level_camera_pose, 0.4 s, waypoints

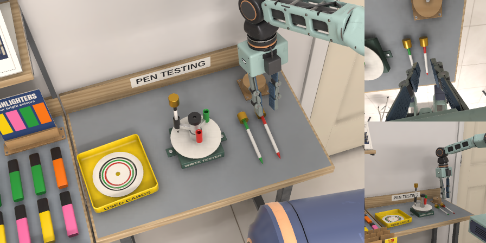R 142 1064 756, 10 97 -21, 90 1 44, 28. Base. Camera 1159, -5 83 56, 100 6 0
R535766439510597479590501544028 B500500500

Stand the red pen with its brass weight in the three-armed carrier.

R536780440511592462596500528028
